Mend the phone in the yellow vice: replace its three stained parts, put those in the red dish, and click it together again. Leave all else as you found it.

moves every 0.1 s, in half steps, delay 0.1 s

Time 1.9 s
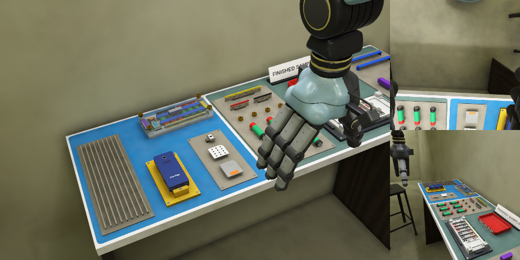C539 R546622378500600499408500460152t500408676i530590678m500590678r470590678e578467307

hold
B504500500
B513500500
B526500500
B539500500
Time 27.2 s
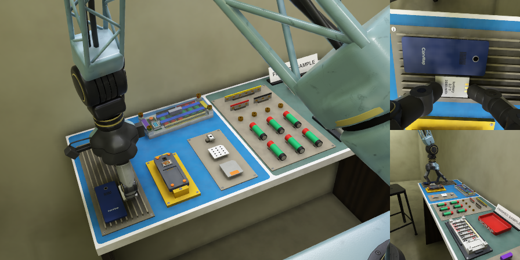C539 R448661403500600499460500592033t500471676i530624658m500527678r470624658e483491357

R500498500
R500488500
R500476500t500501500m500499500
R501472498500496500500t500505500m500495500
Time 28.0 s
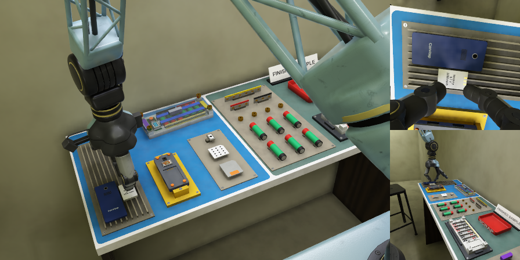C539 R449654403500600500449500586020t500477676i530625657m500520678r470625657e487486355

R541486528500434500500t500502500i500501499m500498500
R544494531500434500500t500502500i500501499m500498500
R544496531500434500500t500505499i500497503m500494498r500501499
R544498531500434500500t500502500i500500501m500499500r500505495
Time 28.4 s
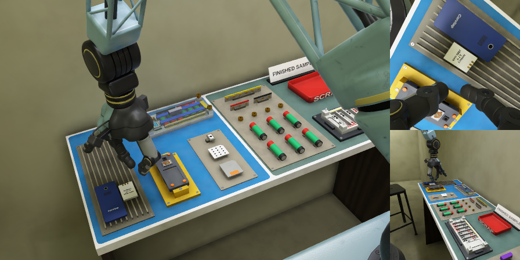C539 R457650409500600500415500552015t500479676i530625657m500517678r470620661e498483362

R544500531501434498500m500499500r500505495
R543500530501432498500t500503499i500496504m500495499r500502498
R540502527498432499500t500500501i500500499m500501500r500506495
R532504521498434499500t500503499i500499501m500497499r500504496
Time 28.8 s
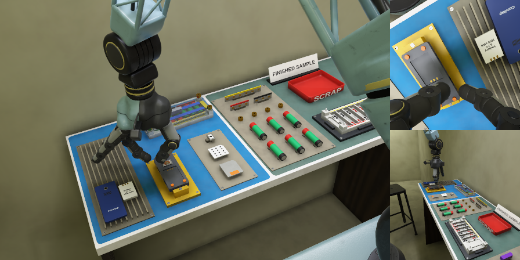C539 R466650415500600501400500506009t500482675i530624658m500514677r470618662e509483370

R519506514500438500500t500499500i500503497m500503501r500505496
R508508506500456500500r500505496
R505508504500476500500r500505496
R502508501t500500501i500504496m500501501
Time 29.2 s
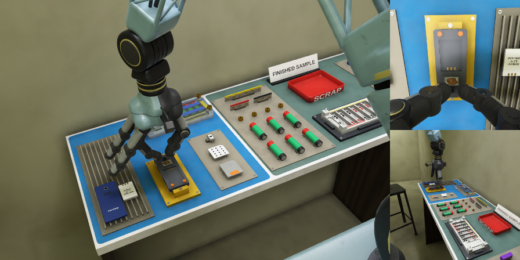C539 R470651418500600500407500464009t500482675i530622660m500515677r470622660e517484376

hold
R501502498500500500500r500501499
hold
hold
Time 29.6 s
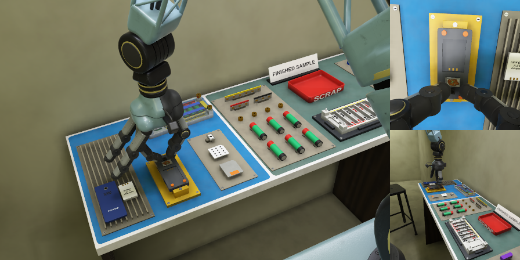C539 R471652418500600500408500460011t500482676i530622659m500516678r470623658e517485377

hold
R498506499
R498512499
R499516502
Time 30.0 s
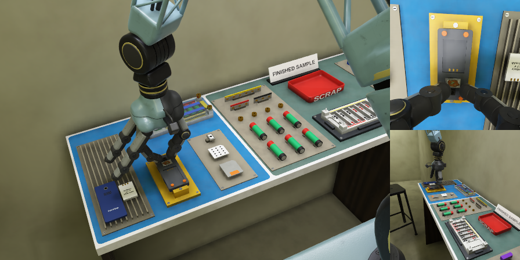C539 R471653418500600500408500460010t500482676i530622659m500516678r470623658e517485377

R499514502t500503500i500503498m500498500
R500510500t500506500m500495500
Rm500495500
Rt500506500m500494500
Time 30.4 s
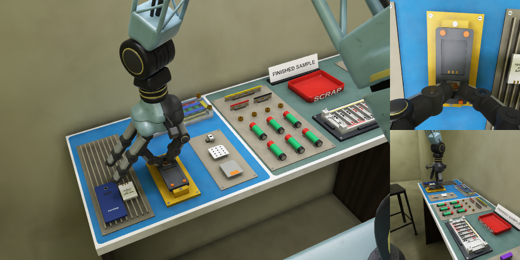C539 R470656418500600500408500460004t500486676i530624658m500513678r470623658e516487379

Rt500501500m500494500
R500502500t500503498i500499501m500496498r500500499
Rt500505497i500493506m500493496r500496503
Rr500494505
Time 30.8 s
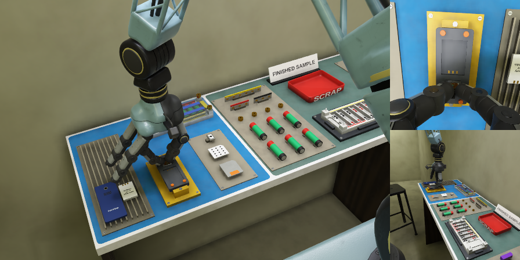C539 R470656418500600500408500460001t500486676i530624658m500511679r470621660e516487379

Ri500492506r500495504
Ri500492506r500497502
R500498500i500492506r500498501
R500496500i500492505
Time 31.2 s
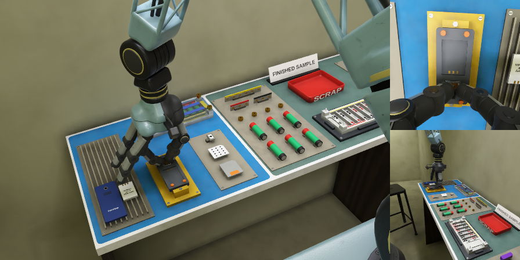C539 R471656418500600500408500460001t500487676i530614666m500511678r470611668e516487379

R500492500i500492505r500502499
R500488500i500493504
Ri500493504
hold
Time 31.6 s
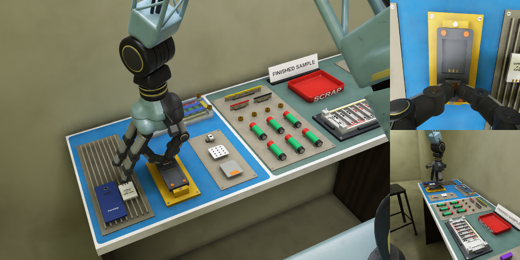C539 R470654419500600500408500460001t500487676i530605671m500511678r470609670e516486378

hold
R500494500
R501488498
R501482498
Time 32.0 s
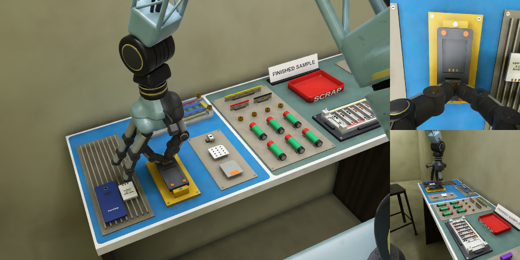C539 R470653419500600500408500460001t500487676i530601673m500511678r470609669e517486378

R502478501
R513474512
R531474526
R560480547
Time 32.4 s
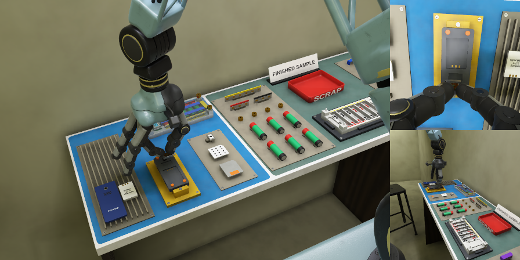C539 R472648420500600500408500460001t500487676i530601673m500511678r470609669e519483376

R580492563
R596500575
R600500580499502502500
R602498581
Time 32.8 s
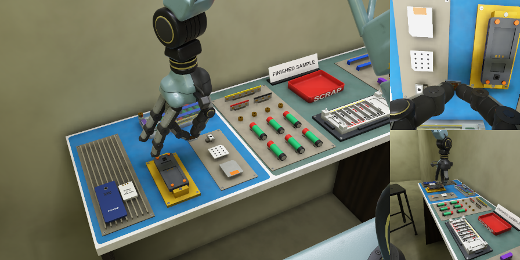C539 R489647433500600500408500460001t500487676i530601673m500511678r470610669e531483380

R604500581499500502500e570516530
R603500582
R603500582
R604498581502500501500
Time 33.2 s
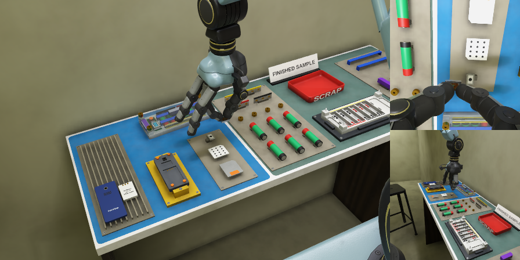C539 R510647450498600499408498460001t500487676i530601673m500511678r470610669e546486387

R603500579500500503500
R602498581
R602500581499500502500
R602500581
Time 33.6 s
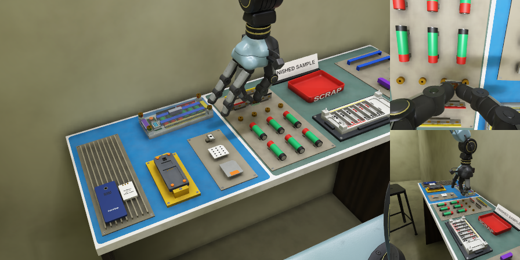C539 R532646467497600499408496460001t500487676i530601673m500511678r470610669e561492393

R603500579
R603500579500500500500
R602498581
R600500580500500503500
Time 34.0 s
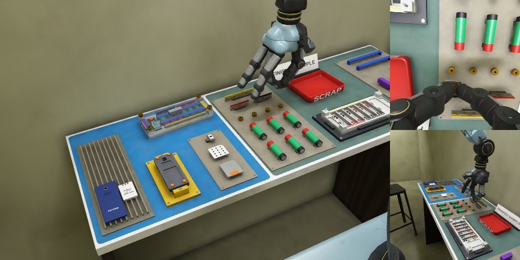C539 R554646484496600497408495460001t500487676i530601673m500511678r470610669e574501398

R594500575
R579504562
R558508546
R532514527
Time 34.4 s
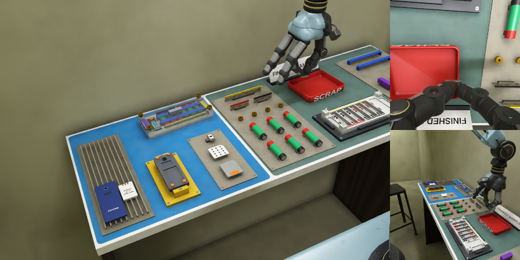C539 R572647498494600497409493460001t500487676i530601673m500511678r470610669e585513403

R518518513
R505516504500500500500
hold
R500500500
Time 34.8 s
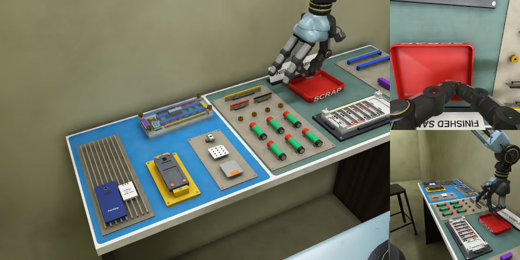C539 R575650501494600497409493460001t500487676i530601673m500511678r470610669e587518406

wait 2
R500508500500498500500
R500518497500496500500
R501532496500494500500
R501542496500494500500
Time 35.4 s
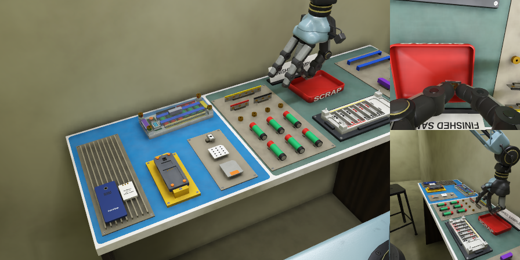C539 R575652501494600497409493459001t500487676i530601673m500511678r470610669e587519406

R500540497
R500532500500498500500
R500520500
R501514498
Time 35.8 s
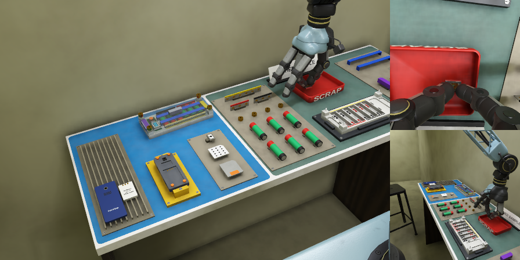C539 R575659501494600497410493456001t500487676i530601673m500511678r470610669e587524408

R500510500
R500510500
R500506500
hold
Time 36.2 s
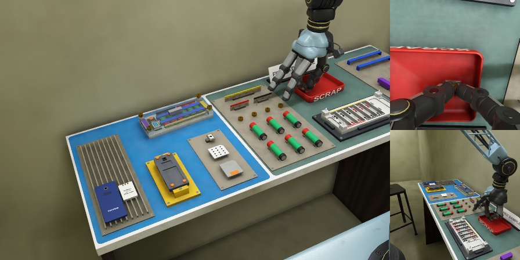C539 R575662501494600497410493456001t500487676i530601673m500511678r470610669e588526409

hold
hold
Ri500502499m500493497r500503498
Rt500501499i500511493m500497498r500508494
R500500500t500498500i500518488m500501499r500508493
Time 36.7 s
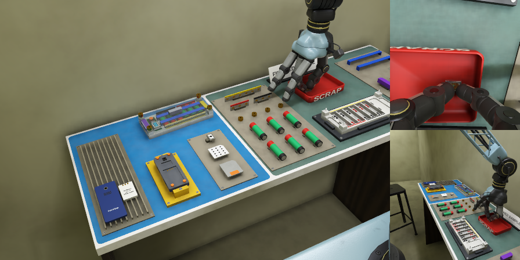C539 R575662501494600497410493456001t500487676i530602673m500511678r470611668e587525409

Rt500497500i500519487m500502500
Rt500497500i500514489m500503500r500505496
Rt500497500r500506495
Rm500501500r500505496
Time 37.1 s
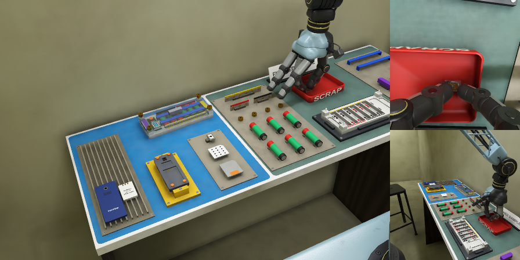C539 R575662501494600497410493456005t500485675i530622659m500513678r470615666e588525409

Rt500498501r500505496
hold
Rr500505496
Rr500505495
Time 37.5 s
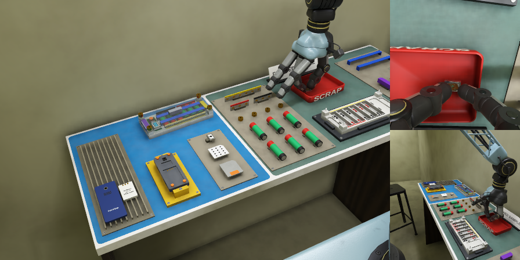C539 R575662501494600497410493456007t500483676i530624657m500514678r470619662e588525409

Rr500505495
hold
Rr500503497
hold
Rr500503497
Rt500501500r500503497
Rr500503497
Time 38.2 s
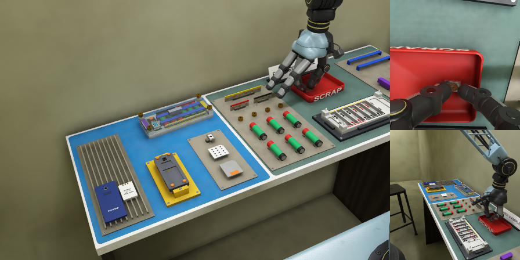C539 R575662501494600497410493456007t500483676i530624657m500514678r470618663e588525409

Rr500503497
Rr500504496
hold
R498496499r500506495
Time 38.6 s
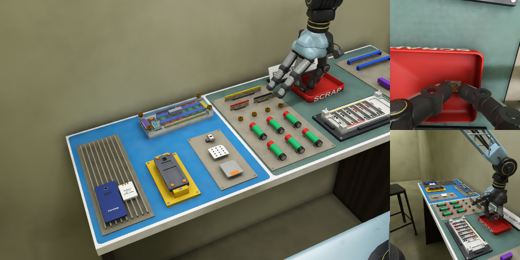C539 R575662501494600497410493456007t500484676i530624657m500514678r470615665e588525409

R498488499
R500474500
R502456501r500505496
R500446500r500505496
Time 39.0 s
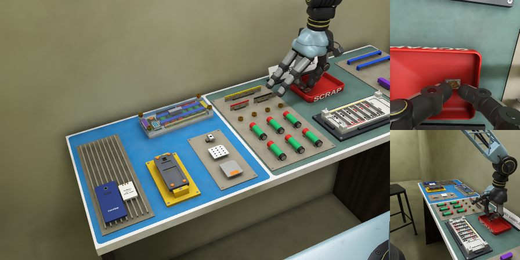C539 R575660500494600497410493456007t500484676i530624657m500514678r470618663e587524408

R498450499r500505496
R500464500r500504496
hold
hold
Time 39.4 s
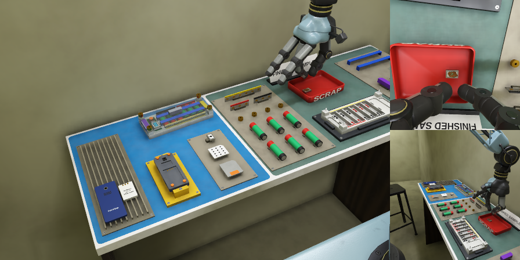C539 R575650500494600497410493456007t500484676i530624657m500514678r470623659e587518405

R498500499
hold
Rt500497501m500503501
Rt500480506m500519506
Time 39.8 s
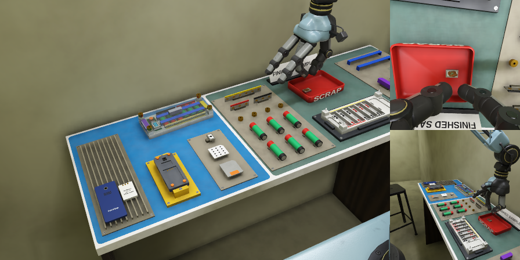C539 R575650500494600497410493456007t500484676i530624657m500514678r470624657e587518405

Rt500455508m500547507
Rt500435501m500562501
Rt500441494m500556494
Rt500462492
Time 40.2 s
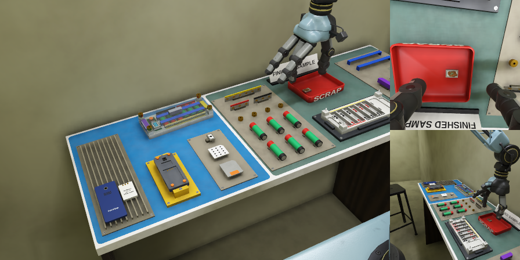C539 R575650500494600497410493456110t500435684i530624657m500567685r470624657e587518405

Rt500481493
hold
Rt500497498
R494500495t500502499m500497499
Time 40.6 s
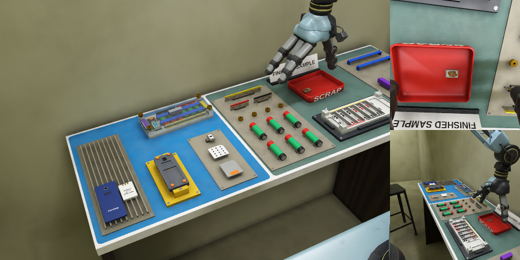C539 R575650500494600497410493456152t500408676i530624657m500590678r470624657e587518405

R482500487t500506500m500494500
R465500476501500498500t500508500m500491500
R448500463t500509500m500491500
R434500451t500510500m500490500
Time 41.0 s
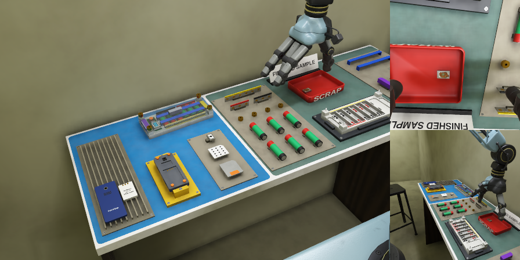C539 R570650497495600497410494456143t500416676i530624657m500582679r470624657e586515404

R422500444501502498500t500508499m500490499
R414500438t500507499m500490499
R411500436t500506500m500490500
R414500435500500500500t500507500m500490500
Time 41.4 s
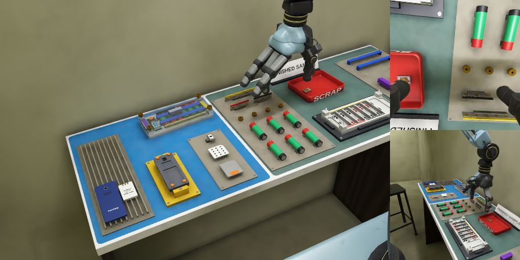C539 R554650485496600498410495457120t500425676i530624657m500568678r470624657e578506401

R412500437500500500500t500508500m500489500
R411500436t500508500m500489500
R411500436498500499500t500509500m500489500
R412502434500502497500t500509500m500489499
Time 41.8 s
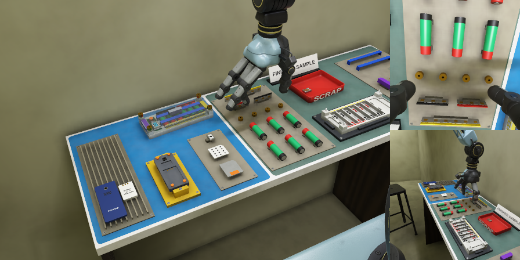C539 R535650472496600499410496457099t500434676i530624657m500555678r470624657e567498397

R410500437t500509500m500488493
R411500436t500509500m500488488
R412500437500500500500t500509500m500489485
R412502437t500509500m500491489
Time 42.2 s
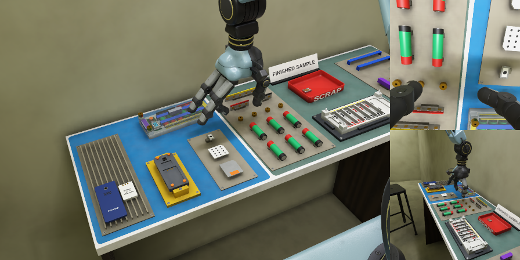C539 R515650457498600499409498458069t500445676i530624657m500537666r470624657e551491392

R411500436500502500500t500509496m500491494
R412500437t500510490m500490498
R414500435501500498500t500511486m500490499
R411500436t500510486m500489500
